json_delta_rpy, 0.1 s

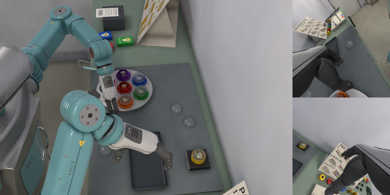R 541 -171 1231, 0 0 -100, 100 0 0, 96, tips 15 -12 123, 21 106 124, 4 106 125. L 386 231 933, 0 1 -100, -44 90 1, 60, tips 15 -9 124, 21 -84 125, 4 -84 126. Base. Camera 581 -563 1896, -5 66 -75, 100 6 0

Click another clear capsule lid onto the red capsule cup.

{"left": {"position": {"x": 0.8, "y": -22.8, "z": -3.9}, "rotation": {"roll": -0.1, "pitch": 0.1, "yaw": -1.3}}}
